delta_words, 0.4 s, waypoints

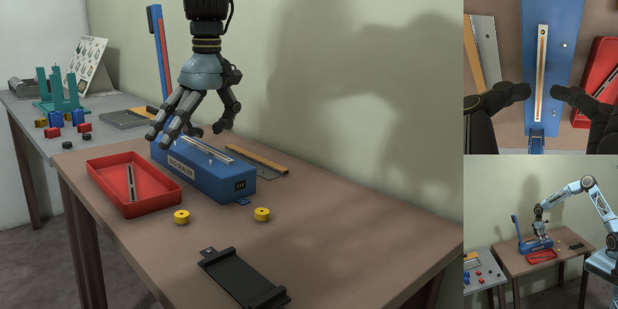R -50 247 767, 0 100 1, -79 1 -61, 26, tips 0 -26 158, 30 123 159, 0 23 160, -30 123 158. Camera 355, 0 36 93, 100 -1 0

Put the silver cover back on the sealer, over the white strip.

R left 1 up 16 tipaway 0 close 1t500500500i500502498m500501499r500501499
